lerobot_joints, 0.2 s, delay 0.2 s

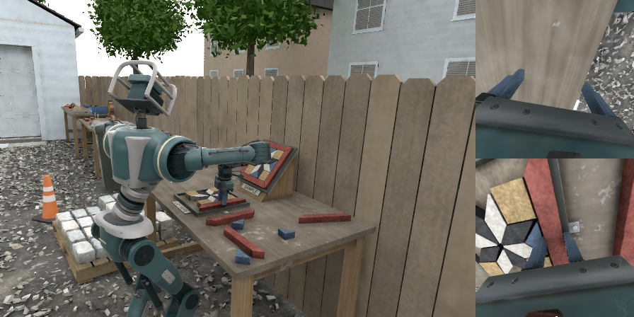R joints 99 43 -115 120 -94 62 91, 383 -131 52, 4 14 -99, -26 -95 -14, 34. L joints 105 74 -111 120 -89 82 -63, 377 323 102, 0 -1 -100, -95 30 0, 110. Torso joints 375. Base. Camera -683 -1189 623, 72 65 -23, 68 -74 3
{"right_j1.pos": 99.2, "right_j2.pos": 43.3, "right_j3.pos": -115.2, "right_j4.pos": 120.0, "right_j5.pos": -94.0, "right_j6.pos": 62.1, "right_j7.pos": 91.4, "right_grip.pos": 31, "left_j1.pos": 104.8, "left_j2.pos": 73.8, "left_j3.pos": -110.8, "left_j4.pos": 119.6, "left_j5.pos": -89.2, "left_j6.pos": 82.1, "left_j7.pos": -62.7, "left_grip.pos": 100, "t1.pos": 375.1, "forward.pos": 0.0, "left.pos": 0.0, "turn_left.pos": 0.0}

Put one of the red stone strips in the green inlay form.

{"right_j1.pos": 98.7, "right_j2.pos": 43.3, "right_j3.pos": -115.3, "right_j4.pos": 119.8, "right_j5.pos": -94.4, "right_j6.pos": 61.7, "right_j7.pos": 91.2, "right_grip.pos": 40, "left_j1.pos": 104.8, "left_j2.pos": 73.7, "left_j3.pos": -110.8, "left_j4.pos": 119.6, "left_j5.pos": -89.3, "left_j6.pos": 82.1, "left_j7.pos": -62.7, "left_grip.pos": 100, "t1.pos": 375.3, "forward.pos": 0.0, "left.pos": 0.0, "turn_left.pos": 0.0}
